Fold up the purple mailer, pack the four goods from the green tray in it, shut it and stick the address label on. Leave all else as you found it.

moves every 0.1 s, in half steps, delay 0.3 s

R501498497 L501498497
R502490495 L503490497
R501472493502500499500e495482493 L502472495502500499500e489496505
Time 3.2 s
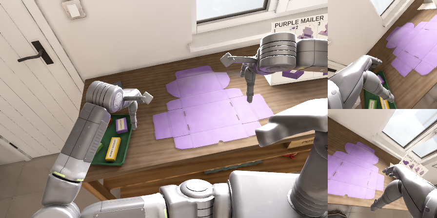C549 R551618369500600500512500599096t515488623i521606624m504606625r487607622l472604602e626588337 L458633363500600500488500401096t515512623i521394624m504394625r487393622l472396602e427609270

R501452491e494462487 L501452493e483486507
R501440491503500501500e494452485 L501440493503500501500e481474512
R503444497e496454486 L502444495e486468517
R503450503e496456486 L503448501e486468519
R505464507498500501500e496460491 L502462506498500501500e489470516
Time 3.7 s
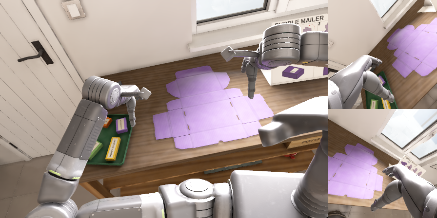C549 R551611368500600501512499599096t515488623i521606624m504606625r487607622l472604602e625584336 L457626363501600501488501401096t515512623i521394624m504394625r487393622l472396602e425608271

R502484506e498474496 L502480506e491478510
R502496506498500501500 L502496506
R503502501
hold
L504494498500500500500
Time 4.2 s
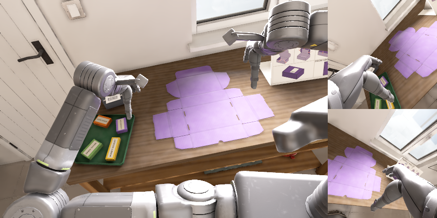C549 R551602369500600500512500599096t515488623i521606624m504606625r487607622l472604602e625574333 L457617363500600500488500401096t515512623i521394624m504394625r487393622l472396602e422600275

L503494497
B500500501
B500498509
B501496523
B502493539
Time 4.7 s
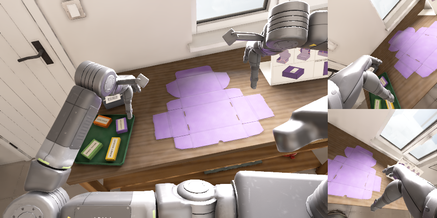C549 R551603369500600500512500599096t515488623i521606624m504606625r487607622l472604602e625574333 L458618363500600500488500401096t515512623i521394624m504394625r487393622l472396602e422600275

B503490553
B504488563
B505487568
B505487571
B504488569
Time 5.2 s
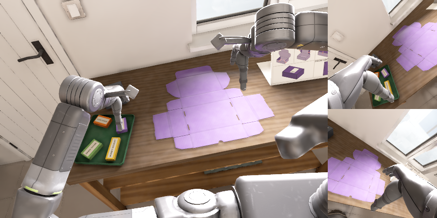C549 R541603368500600500499500600096t515488623i521606624m504606625r487607622l472604602e620574340 L448618350500600500501500400096t515512623i521394624m504394625r487393622l472396602e424600261

B504489565
B503490556
B502491545
B502494530
B501497515
